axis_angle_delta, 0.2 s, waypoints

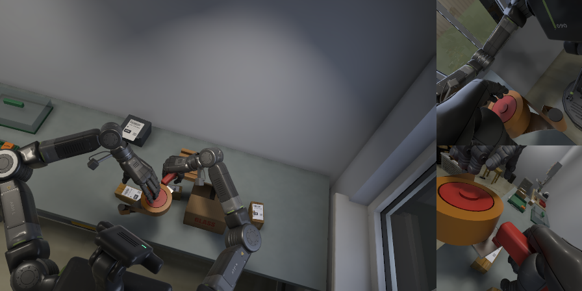R 521 2 214, -8 19 -98, -8 98 20, 0, tips 5 16 123, 16 31 81, 5 31 79, -8 28 74, -19 28 71. L 393 70 312, -2 -7 -100, 34 94 -7, 96, tips 15 14 122, 21 -107 124, 4 -106 125, -12 -104 121, -28 -100 104. Base. Camera -202 -169 1387, 63 2 -77, 22 -96 16

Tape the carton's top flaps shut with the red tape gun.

right position: 2.4 -5.2 2.5; rotation: -0.01 -1.00 0.00 8.3; thumb: 0.0 0.1 0.0; index: -0.2 -0.3 -0.8; middle: 0.0 0.0 -0.5; ring: 0.0 0.0 -0.5; little: 0.2 0.0 -0.3
left position: 1.2 -1.7 -0.8; rotation: 0.06 0.04 1.00 6.9; gripper: 8.9; thumb: 0.0 -0.9 0.2; index: 0.0 0.7 0.1; middle: 0.0 0.5 0.0; ring: 0.0 0.4 0.0; little: 0.0 0.1 0.1
base: 0.0 0.0 0.0
